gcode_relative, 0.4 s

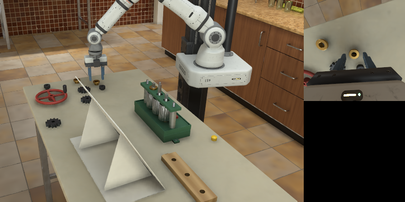R -10 -589 39, 0 0 -100, -9 100 0, 53. Base. Camera 1653 -665 776, -86 20 -47, 20 98 4

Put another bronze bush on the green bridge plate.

G91 G1 X-0.3 Y-0.4 Z-11.3
